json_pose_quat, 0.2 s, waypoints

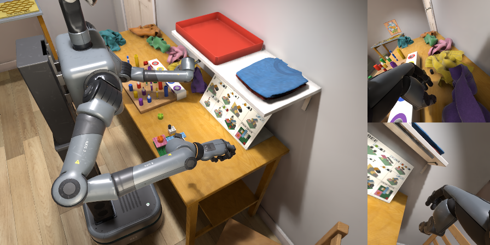R 419 -413 217, 47 -6 -88, 87 -15 47, 44, tips 17 16 124, 26 77 125, 6 77 125, -13 40 67. L 590 293 64, 29 9 -95, 28 -96 -1, 22, tips 17 -28 124, 25 -66 125, 6 -66 125, -13 -40 66. Base. Camera 20 -904 1045, 29 63 -72, 91 -42 1
{"right": {"position": [0.419, -0.413, 0.217], "rotation": [0.178, 0.740, 0.627, 0.165], "gripper": 0.044, "thumb": [0.017, 0.016, 0.124], "index": [0.026, 0.077, 0.125], "middle": [0.006, 0.077, 0.125], "ring": [-0.013, 0.040, 0.067]}, "left": {"position": [0.590, 0.293, 0.064], "rotation": [0.024, -0.978, -0.138, -0.152], "gripper": 0.022, "thumb": [0.017, -0.028, 0.124], "index": [0.025, -0.066, 0.125], "middle": [0.006, -0.066, 0.125], "ring": [-0.013, -0.040, 0.066]}, "base": [0.000, 0.000, 0.000]}

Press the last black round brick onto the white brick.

{"right": {"gripper": 0.045, "index": [0.027, 0.077, 0.125], "ring": [-0.013, 0.041, 0.066]}, "left": {"position": [0.592, 0.343, 0.061], "rotation": [0.036, -0.964, -0.215, -0.150], "gripper": 0.021, "ring": [-0.013, -0.041, 0.066]}}
